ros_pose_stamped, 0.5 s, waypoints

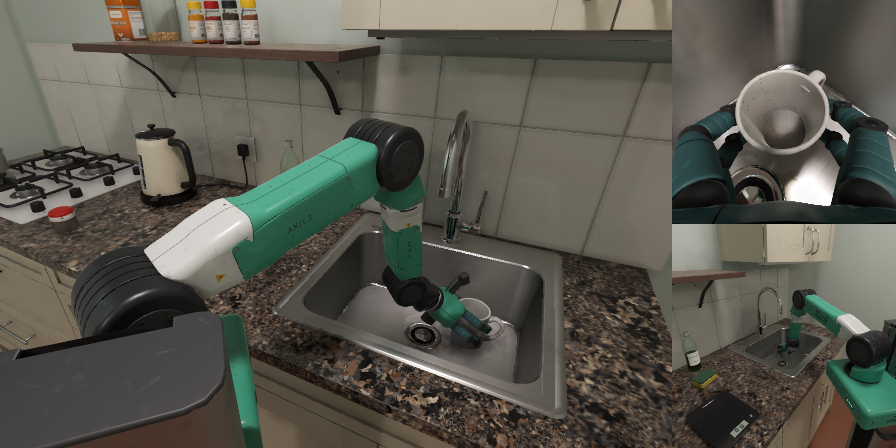R 239 -621 799, 2 -76 -65, -100 -2 0, 72, tips 19 -45 146, 18 43 146, -18 42 146, -18 -44 146. Camera -315 -108 1433, 84 -27 -47, -31 -95 0
pose: {position: {x: 0.2386, y: -0.6215, z: 0.7991}, orientation: {x: 0.648, y: -0.635, z: 0.302, w: 0.293}}
gripper: {position: 0.0718}
thumb: {thumb_x: 0.0188, thumb_y: -0.0449, thumb_z: 0.1461}
index: {index_x: 0.0184, index_y: 0.0428, index_z: 0.1462}
middle: {middle_x: -0.0184, middle_y: 0.0423, middle_z: 0.1463}
ring: {ring_x: -0.0184, ring_y: -0.0441, ring_z: 0.1461}

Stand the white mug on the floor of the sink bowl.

pose: {position: {x: 0.2372, y: -0.6098, z: 0.8120}, orientation: {x: 0.648, y: -0.637, z: 0.301, w: 0.290}}
gripper: {position: 0.1261}
thumb: {thumb_x: 0.0188, thumb_y: -0.0719, thumb_z: 0.1470}
index: {index_x: 0.0184, index_y: 0.0733, index_z: 0.1464}
middle: {middle_x: -0.0184, middle_y: 0.0744, middle_z: 0.1468}
ring: {ring_x: -0.0184, ring_y: -0.0746, ring_z: 0.1466}
